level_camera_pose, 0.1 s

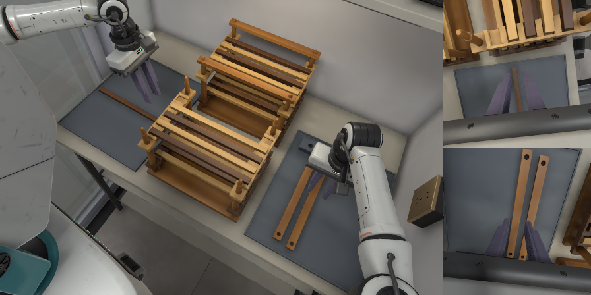R 286 747 316, 0 100 0, -88 0 48, 31. L -171 676 568, 18 98 -11, -52 0 -85, 24. Base. Camera 846, 3 86 51, 100 -4 0
R572687329500600500412500548031 L457669392518598489448500415024 B500500500

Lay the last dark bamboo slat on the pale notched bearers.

L452679398518598489448500415024
